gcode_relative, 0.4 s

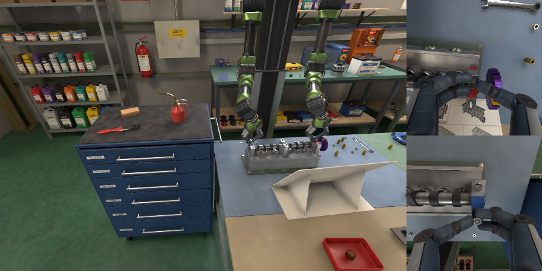R 488 -264 154, 0 -1 -100, 11 -99 1, 3, tips 0 -9 128, 12 11 130, -12 12 130. L 488 106 153, -1 -1 -100, 1 100 -1, 5, tips 0 11 128, 12 -12 130, -12 -10 129. Base. Camera 1370 -577 802, -83 4 -56, 6 100 -2

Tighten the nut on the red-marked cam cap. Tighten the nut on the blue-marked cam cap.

T1 G91 G1 X4.2 Y-1.4 Z-0.1 A0.0 B-0.1 C-48.8 S0.0
T1 M100 (thumb) 0.0 2.8 -1.0
T1 M100 (index) 0.0 -1.3 0.4
T1 M100 (middle) 0.0 -2.2 -0.5
T2 G91 G1 X4.2 Y-2.8 Z-0.1 A0.0 B-0.5 C-49.9 S0.0
T2 M100 (thumb) 0.0 -2.4 -1.3
T2 M100 (index) 0.0 3.3 -1.6
T2 M100 (middle) 0.0 1.5 -1.0
